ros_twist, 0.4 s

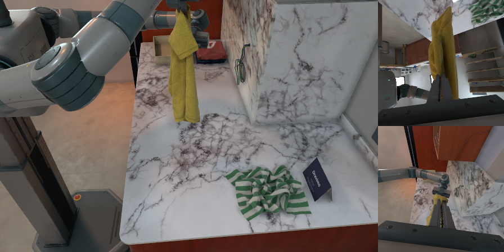R 629 5 648, 15 77 -62, 98 -19 0, 4. L 632 78 412, -31 -90 -31, 95 -32 0, 4. Base. Camera 612 -910 959, 3 75 -66, 100 -5 -1

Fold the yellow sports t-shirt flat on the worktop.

right_twist: {linear: {x: 0.012, y: -0.084, z: -0.019}, angular: {x: -0.30, y: -0.05, z: 0.09}}
right_gripper: {position: 0.000}
left_twist: {linear: {x: 0.011, y: 0.053, z: 0.041}, angular: {x: 0.45, y: -0.13, z: 0.18}}
left_gripper: {position: 0.000}
cmd_vel: {linear: {x: 0.000, y: 0.000}, angular: {z: 0.000}}
